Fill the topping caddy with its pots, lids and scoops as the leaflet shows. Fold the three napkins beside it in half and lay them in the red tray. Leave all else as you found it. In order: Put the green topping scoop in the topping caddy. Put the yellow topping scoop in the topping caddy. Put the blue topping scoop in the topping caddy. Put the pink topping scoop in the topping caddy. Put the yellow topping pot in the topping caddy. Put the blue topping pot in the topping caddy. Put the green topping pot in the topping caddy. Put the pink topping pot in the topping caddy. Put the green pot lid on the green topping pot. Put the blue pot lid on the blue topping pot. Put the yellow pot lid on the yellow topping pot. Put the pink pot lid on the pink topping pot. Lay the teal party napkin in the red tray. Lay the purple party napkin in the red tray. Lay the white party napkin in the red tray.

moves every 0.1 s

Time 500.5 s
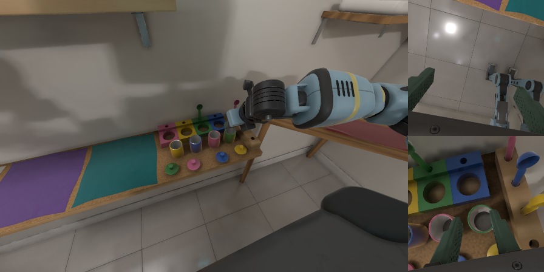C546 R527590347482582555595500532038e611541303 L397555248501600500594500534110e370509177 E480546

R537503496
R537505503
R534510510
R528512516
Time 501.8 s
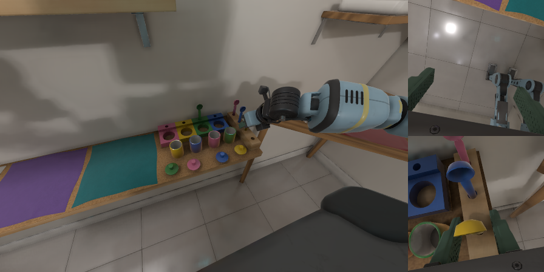C546 R543599358482582554595500532038e622544294 L397555248500600500594500534110e370509177 E480546

hold
R500500500500499500492
hold
R500500500500500500492
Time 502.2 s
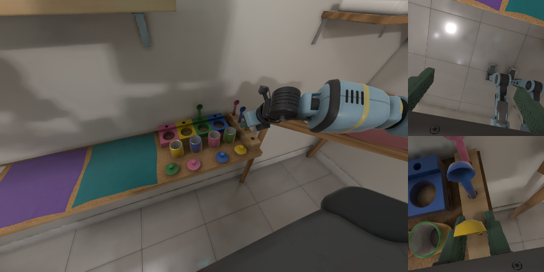C546 R543599358481582554595500532025e622544294 L397555248500600500594500534110e370509177 E480546

hold
R500500500500500500493
hold
R500500500500500500495
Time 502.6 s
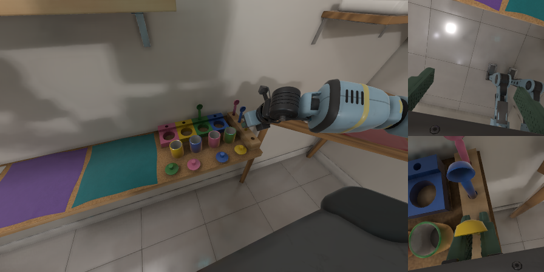C546 R543599358481582554595500532012e622544294 L397555248500600500594500534110e370509177 E480546

hold
hold
hold
R500494500
R500488500
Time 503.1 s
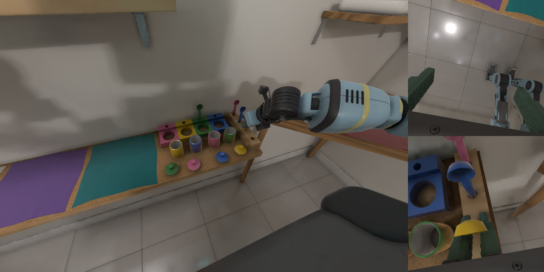C546 R543598358481582554595500532011e622544294 L397555248500600500594500534110e370509177 E480546

R500481500
R500475500e501489499
R498469499
R494466499
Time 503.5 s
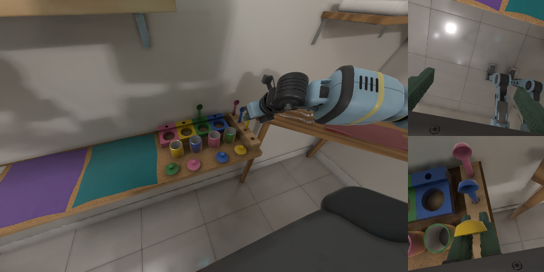C546 R543588358481582554595500532011e622541294 L397555248500600500594500534110e370509177 E480546

R482475496500501499500
R470486495
R463495495
R462498497e472494521
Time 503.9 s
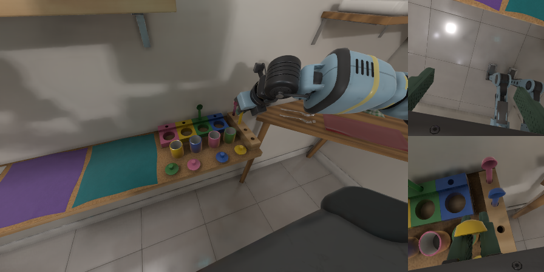C546 R532581356483582554595499531011e614538301 L397555248500600500594500534110e370509177 E480546

R462500499e468493521
R461499501
R462500502
R462499504
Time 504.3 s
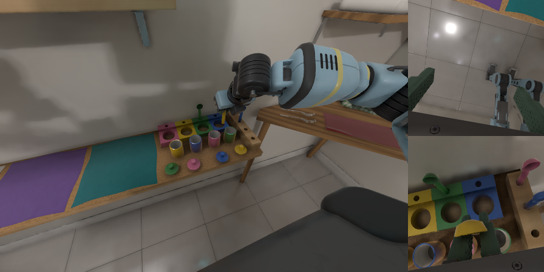C546 R515580356483582555595499531011e600535309 L397554248500600500594500534110e370509176 E480546

R462500504
R462500503
R462500503
R462500504
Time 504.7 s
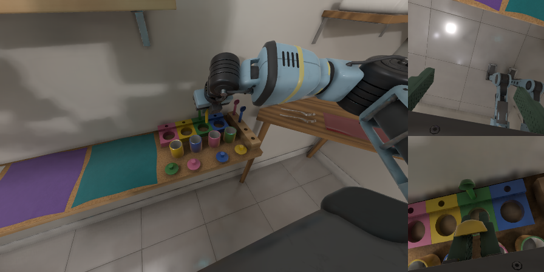C546 R499580358483582555595499531011e585534315 L397555248500600500594500534110e370509177 E480546

R462500506
R463501510
R466502515
R470504519e467501502
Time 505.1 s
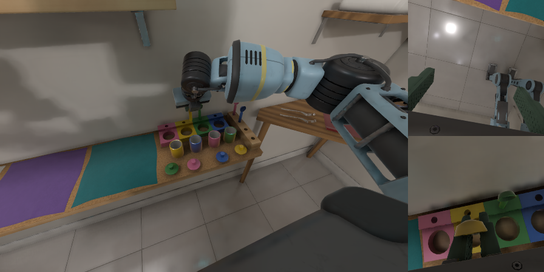C546 R483581363483582554595499531011e569535318 L397555248500600500594500534110e370509177 E480546

R476508518e475502500
R484512514
R492514508
R498515502
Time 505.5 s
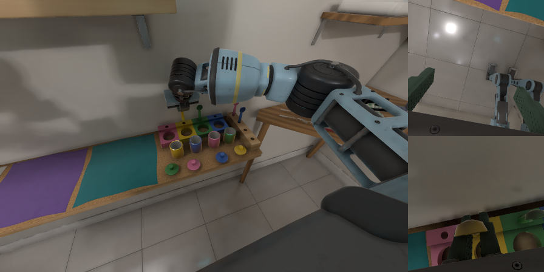C546 R476585369483582555595499531011e560538318 L397556248500600500594500534110e370509177 E480546

R500507500
R501502500500500501500
hold
hold
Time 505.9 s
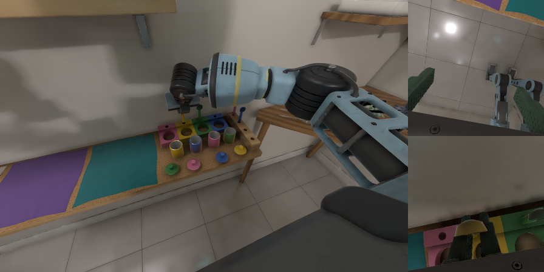C546 R476588369482582555595500531011e560539318 L397556248500600500594500534110e370509177 E480546

hold
R500502500
R500505499
R501506499500499500500
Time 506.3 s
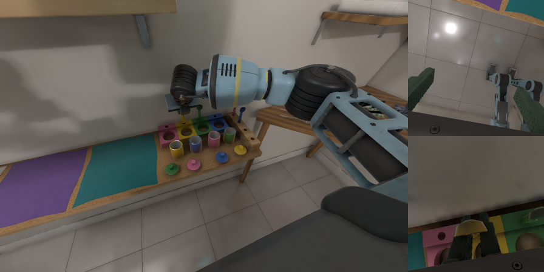C546 R476590369482582555595500531011e560539318 L397556248500600500594500534110e370509177 E480546

R501506500
R500506501
R499506500
R500500500
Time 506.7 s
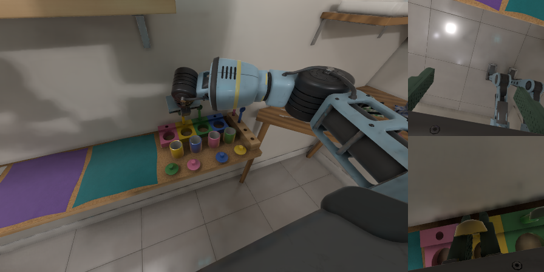C546 R476591369482581555595500532011e560540319 L397556248500600500594500534110e370509177 E480546

hold
hold
hold
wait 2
R499500500
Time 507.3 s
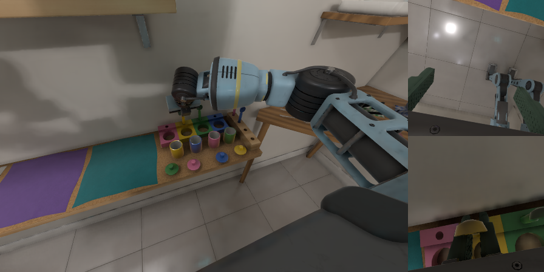C546 R476591369481582554595500532011e561540318 L397556248500600500594500534110e370509177 E480546

hold
R499500501
R499501502
R499503501
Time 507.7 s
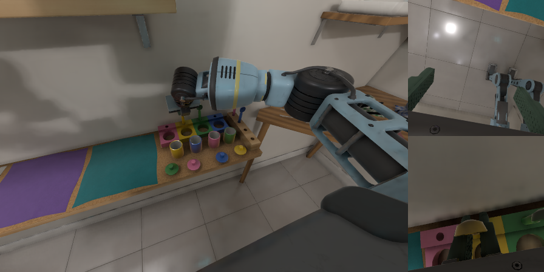C546 R476591369481582554595500532011e560540318 L397556248500600500594500534110e370509177 E480546

R500505500
R500506499
R500506500
R500506500
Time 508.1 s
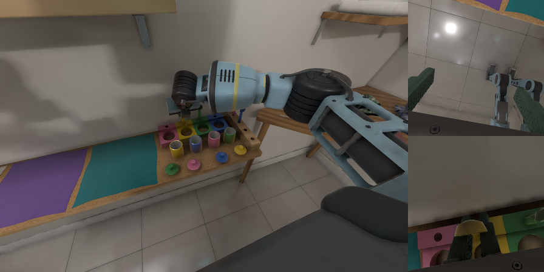C546 R476593369481582555595500532011e560541318 L397556248500600500594500534110e370509177 E480546

R500506500
R500506500
R500506500
R500506500
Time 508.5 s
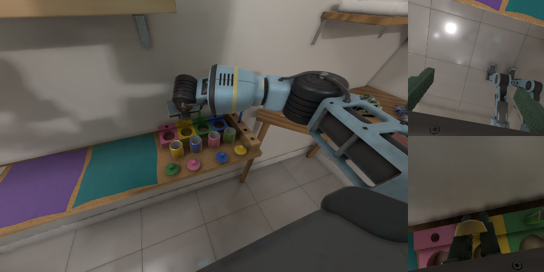C546 R476596369481582555595500532011e560543318 L397556248500600500594500534110e370509177 E480546

R500506500
R500505500
R500505500
R500506500
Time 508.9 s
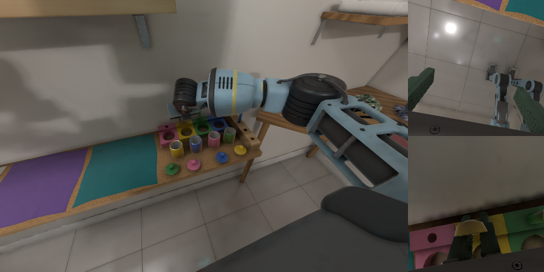C546 R476598369481582555595500532011e560544318 L397556248500600500594500534110e370509177 E480546

R500506500
R500506500
R500505500
R500500500
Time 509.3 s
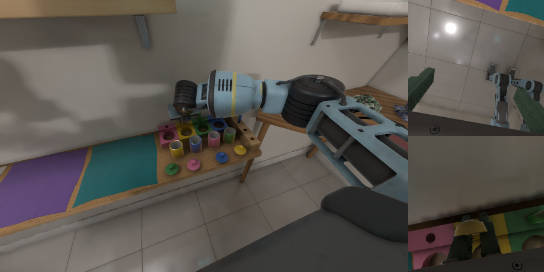C546 R475599370481581555595500532011e560545319 L397556248500600500594500534110e370509177 E480546

hold
hold
hold
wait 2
R500500500500500500527
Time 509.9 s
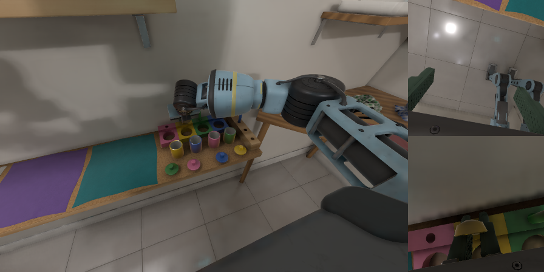C546 R476599369482582555595500532011e560545318 L397556248500600500594500534110e370509177 E480546

hold
hold
hold
hold
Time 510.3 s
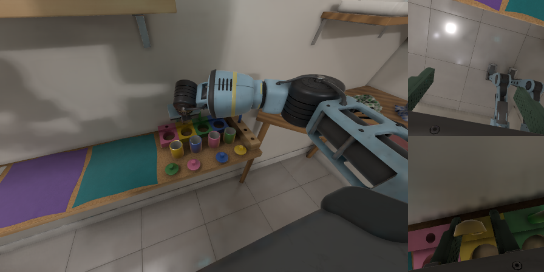C546 R476599369482582555595500532038e560545318 L397556248500600500594500534110e370509177 E480546

hold
hold
hold
hold
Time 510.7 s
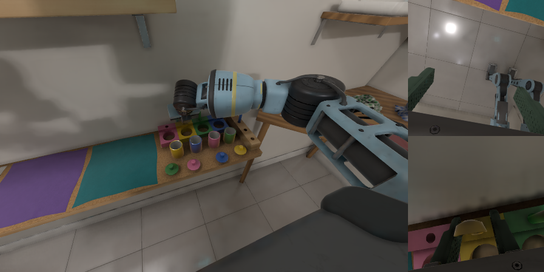C546 R476599369481582555595500532038e560545318 L397556248500600500594500534110e370509177 E480546

hold
R502497495
R504494490
R506489484499500500500
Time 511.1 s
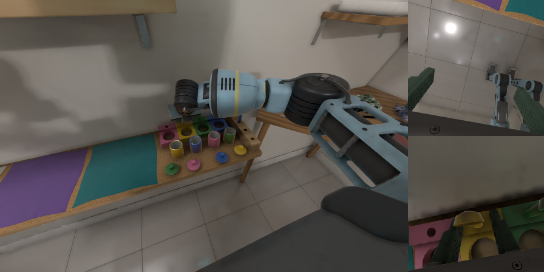C546 R477597366482582554595500532038e561544318 L397556248500600500594500534110e370509177 E480546

R508487479
R515485477
R522486478
R531490486500501500500
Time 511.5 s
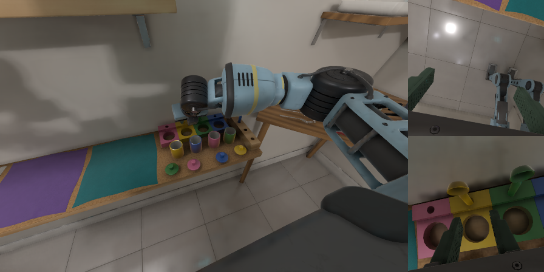C546 R484591357481582554595500532038e569540318 L397556248500600500594500534110e370509177 E480546

R537495495
R540499500
R540499501
R540499501
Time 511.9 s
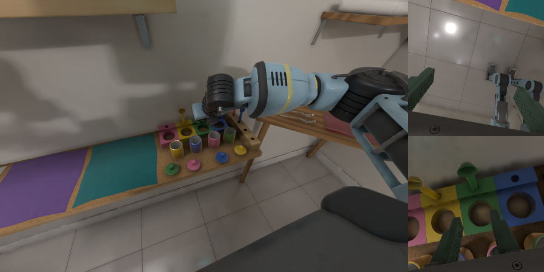C546 R501590357482582554595500531038e585540315 L397556248500600500594500534110e370509177 E480546

R540499502
R540500502
R540500502
R539501502e533499483
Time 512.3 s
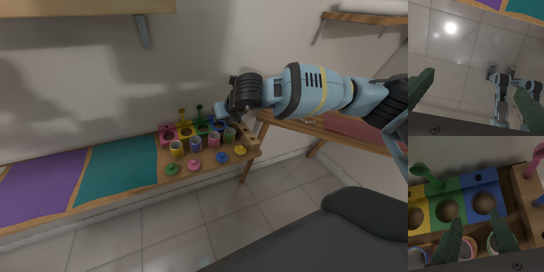C546 R516590357482582554595500531038e601541309 L397556248500600500594500534110e370509177 E480546

R539502504e533498481
R539503506
R538505509
R535509514
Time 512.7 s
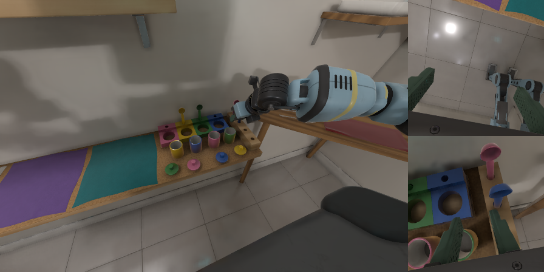C546 R535592360482582554595500531038e614541301 L397556248500600500594500534110e370509177 E480546

R528511518
R514514520
R501516521
R495513518
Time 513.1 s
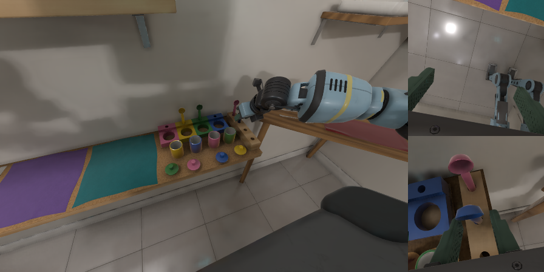C546 R540598368482582554595500532038e616543299 L397556248500600500594500534110e370509177 E480546

R495509512
R498504506
R499501502
hold
hold
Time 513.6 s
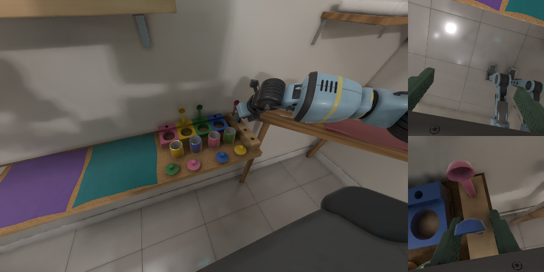C546 R539600371482582554595500531038e614544301 L397556248500600500594500534110e370509177 E480546

R500500500500500500492
hold
hold
R500500500500500500492
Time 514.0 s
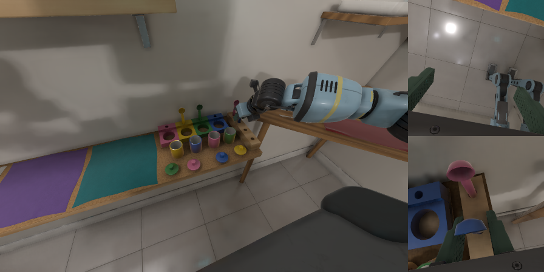C546 R539600371482582554595500531030e614544301 L397556248500600500594500534110e370509177 E480546

hold
R500500500500500500492
hold
R500500500500500500494
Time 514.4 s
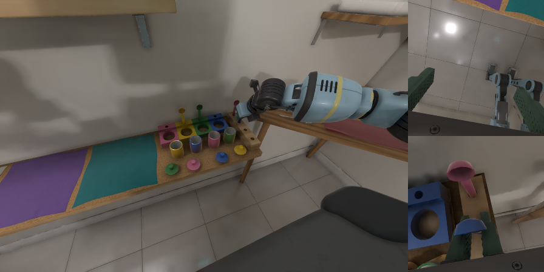C546 R539600371482582554595500531012e614544301 L397556248500600500594500534110e370509177 E480546

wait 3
R500500500500500500496
hold
hold
R500495500
R500489500
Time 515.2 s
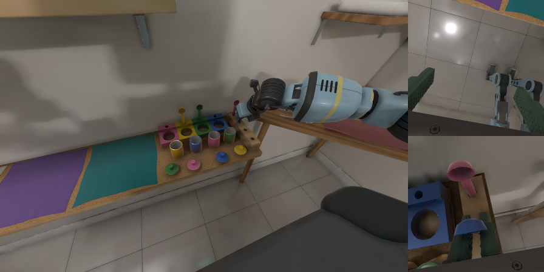C546 R539599371482582554595500531011e614544301 L397556248500600500594500534110e370509177 E480546

R500481500
R500476499
R499471499501499500500e499487500
R496469499
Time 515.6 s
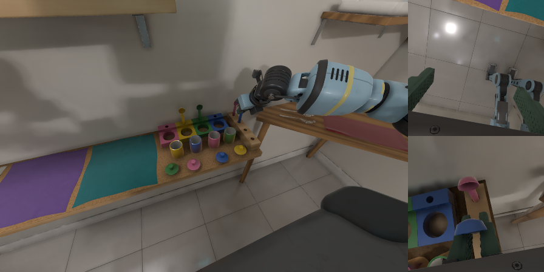C546 R539589371482582554595500532011e615541300 L397556248500600500594500534110e370509177 E480546

R486475496
R476484494
R469492496
R466498500
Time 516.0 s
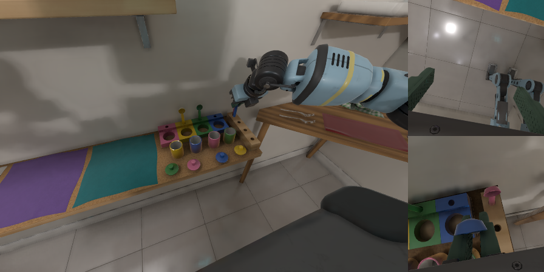C546 R530581369481582554595500532011e609538304 L397556248500600500594500534110e370509177 E480546

R468502509
R471502517
R473502523
R476504524e471497512
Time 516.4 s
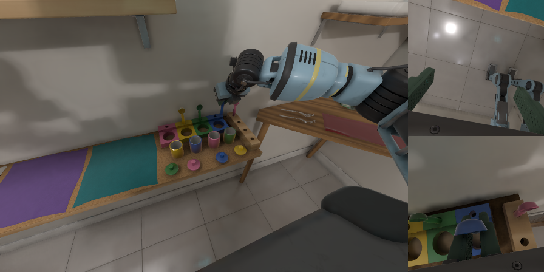C546 R517582376482582554595500532011e596538311 L397556248500600500594500534110e370509177 E480546

R483510519e479500508
R490515512e487505505
R496516505e493507503
R499512502e498505501
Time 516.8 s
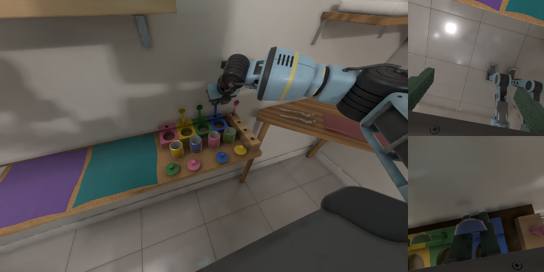C546 R512588381482582554595500532011e589539314 L397556248500600500594500534110e370509177 E480546

R500507500e501505500
Re501504500
hold
hold
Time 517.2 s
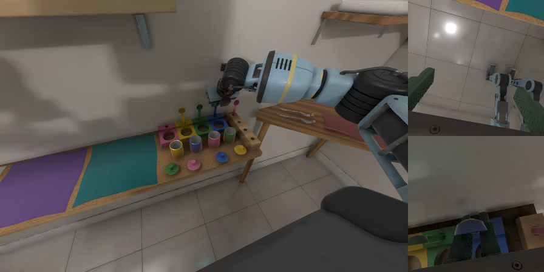C546 R512589381481582555595500532011e590540314 L397555248500600500594500534110e370509177 E480546

R501501499
R501501499
R502501498
R501503499
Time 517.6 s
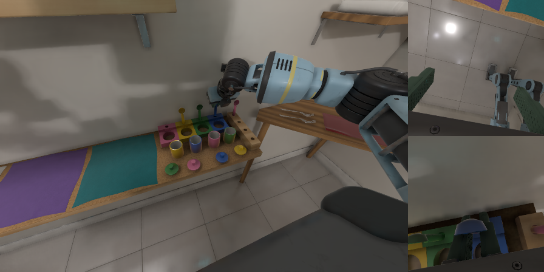C546 R512589381481582555595500532011e590540314 L397555248500600500594500534110e370509177 E480546

R501505500
R500506500
R500506500
R500507500
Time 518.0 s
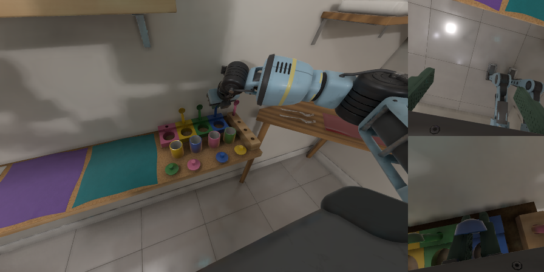C546 R512591381481582555595500532011e590541314 L397555248500600500594500534110e370509177 E480546

R500506500
R500505500
R500506500
R500506500
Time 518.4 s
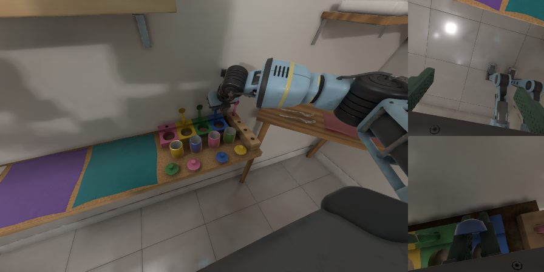C546 R512594381481582555595500532011e590542314 L397555248500600500594500534110e370509177 E480546

R500506500
R500506500
R500506500
R500505500
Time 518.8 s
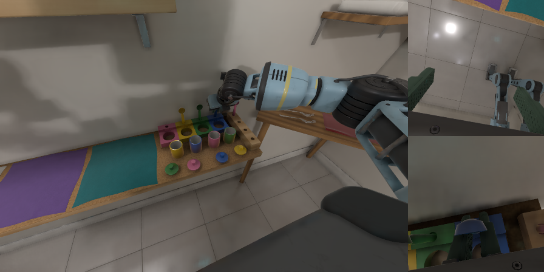C546 R512597381482582555595500532011e590543314 L397555248500600500594500534110e370509177 E480546

R500505500
R500506500
R500506500
R500505500
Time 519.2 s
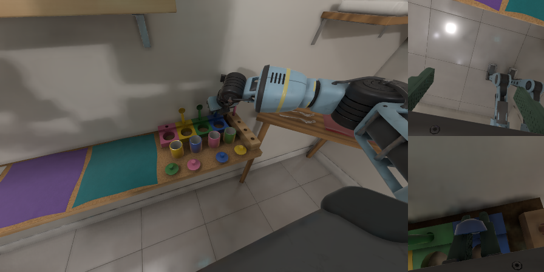C546 R512599381481582555595500532011e590544314 L397555248500600500594500534110e370509177 E480546

R500500500
hold
hold
hold
hold
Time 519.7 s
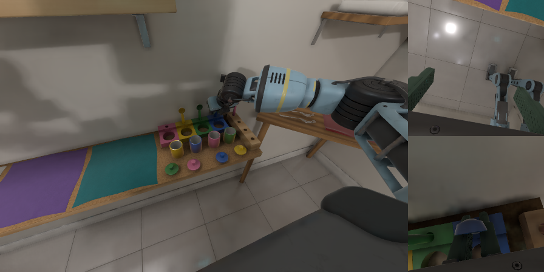C546 R512599381481582554595500532011e590544314 L397555248500600500594500534110e370509177 E480546

hold
R500500500500500500527
hold
hold
hold
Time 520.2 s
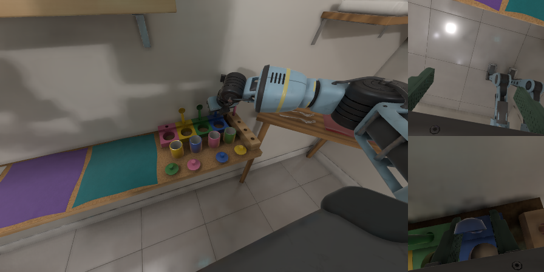C546 R512599381481582554595500532037e590544314 L397555248500600500594500534110e370509177 E480546

hold
hold
hold
hold
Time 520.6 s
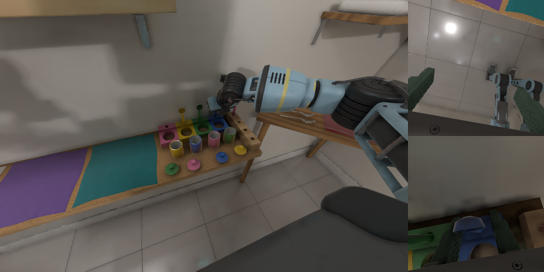C546 R512599381481582554595500532038e590544314 L397555248500600500594500534110e370509177 E480546

R501498495
R503496490
R506493485
R508491480
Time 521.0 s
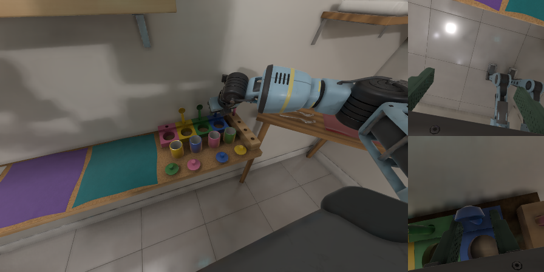C546 R513598378481582555595500532038e593544313 L397555248500600500594500534110e370509177 E480546

R512489476
R517489477
R525493489
R531498502
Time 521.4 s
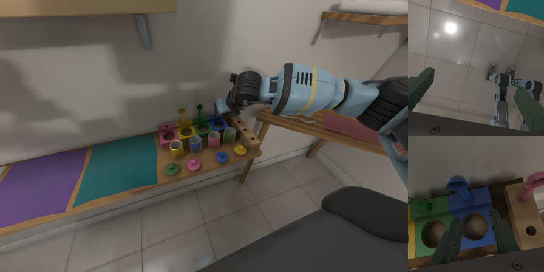C546 R521593369481582555595500532038e602542309 L397555248500600500594500534110e370509177 E480546

R533501509
R532502512
R527505517
R518508522
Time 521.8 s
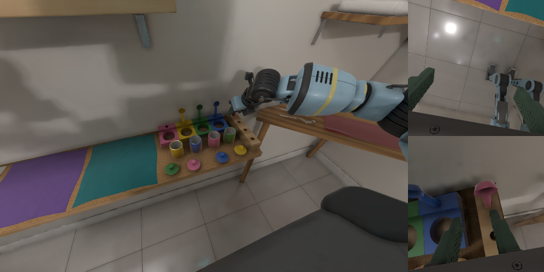C546 R534594374481582554595500532038e610543304 L397555248500600500594500534110e370509177 E480546

R507511523e494501504
R497512521500501500500
R494510516
R496507511
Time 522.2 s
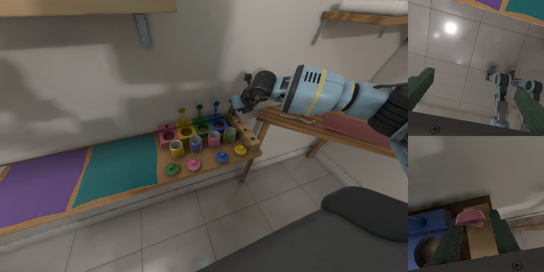C546 R535599382482582554595500532038e606544306 L397555248500600500594500534110e370509177 E480546

R498503506
R499501502
hold
hold
R501500500500500500492
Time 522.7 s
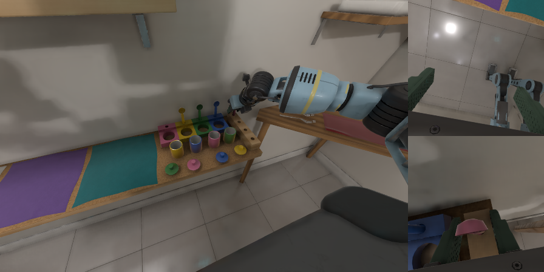C546 R534599384482582554595500532038e605544307 L397555248500600500594500534110e370509177 E480546

hold
R500500500500500500492
hold
R500500500500500500492
